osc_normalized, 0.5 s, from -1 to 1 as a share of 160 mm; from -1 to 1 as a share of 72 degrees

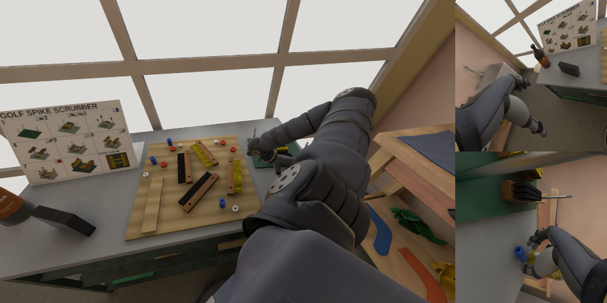R 131 -548 40, -65 24 -72, -34 -94 0, 41, tips 15 19 125, 24 75 125, 6 74 125, -10 40 66, -22 39 59. L 401 303 462, 0 0 -100, -100 0 0, 96, tips 15 12 123, 21 -106 124, 4 -106 125, -13 -107 122, -28 -104 102. Base. Head -52 44. Camera 100 -65 604, 44 -57 -70, -79 -61 0

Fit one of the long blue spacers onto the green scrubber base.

[0.001, -0.001, -0.134, 0.000, 0.000, 0.000, 0.15, 0.000, 0.000, 0.000, 0.000, 0.000, 0.000, 0.000, 0.000, 0.000, 0.000, 0.000, 0.000, 0.000, 0.000, 0.000, 0.000, 0.000, 0.000, 0.000, 0.000, 0.000, -1.00, 0.000, 0.000, 0.000, 0.000, 0.000, 0.000, 0.000, 0.000, 0.000, 0.000, 0.000, 0.000, 0.000, 0.000, 0.000, 0.000, 0.000, 0.000, 0.000, 0.000]
